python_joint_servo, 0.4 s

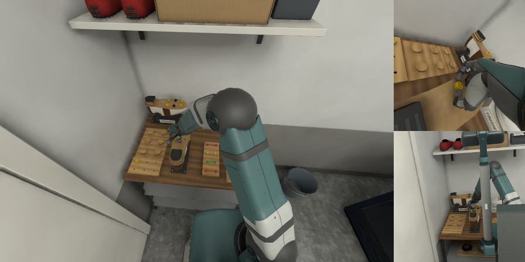R joints -35 35 110 -2 0, 521 344 128, 0 0 -100, 82 58 0, 10, tips 11 29 107, 26 64 108, 6 44 70. Torso joints 652. Base. Head 5 50. Camera 17 180 813, 64 6 -77, 9 -100 0
arm.servo_j([-0.615, 0.614, 1.917, -0.038, -0.002])
arm.gripper.move(0.010)
arm.move_thumb(0.011, 0.029, 0.107)
arm.move_index(0.026, 0.064, 0.108)
arm.move_middle(0.006, 0.044, 0.070)
torso.move(0.652)
base.move(0.000, 0.000, 0.000)
head.move(0.088, 0.874)

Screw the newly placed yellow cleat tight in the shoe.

arm.servo_j([-0.615, 0.615, 1.916, -0.038, -0.002])
arm.gripper.move(0.000)
arm.move_thumb(0.015, 0.042, 0.104)
arm.move_index(0.023, 0.050, 0.104)
head.move(0.089, 0.874)
